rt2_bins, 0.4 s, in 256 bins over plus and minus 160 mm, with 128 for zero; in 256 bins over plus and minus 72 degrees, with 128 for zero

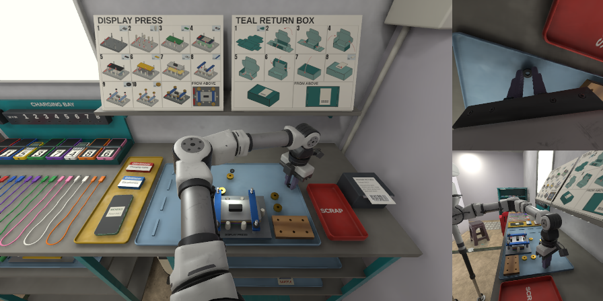R 732 -249 23, -1 0 -100, -86 -50 1, 18. Base. Head 0 38. Camera 257 0 562, 79 0 -62, 0 -100 0

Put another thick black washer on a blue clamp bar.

0 125 139 184 128 128 128 230 128 128 128 128 128
